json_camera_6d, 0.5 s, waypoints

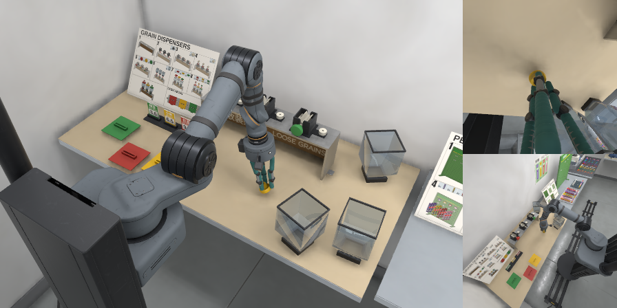R 121 104 1493, 17 77 62, 79 -48 38, 24. Base. Camera 1164, -1 -72 -69
{"arm": {"position": [0.121, 0.104, 1.493], "rotation": [-0.589, -0.422, 0.689, 0.789, -0.485, 0.378], "gripper": 0.024}, "base": [0.000, 0.000, 0.000]}

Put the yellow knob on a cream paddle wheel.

{"arm": {"position": [0.106, 0.093, 1.496], "rotation": [-0.402, -0.082, 0.912, 0.688, -0.685, 0.241], "gripper": 0.000}, "base": [0.000, 0.000, 0.000]}
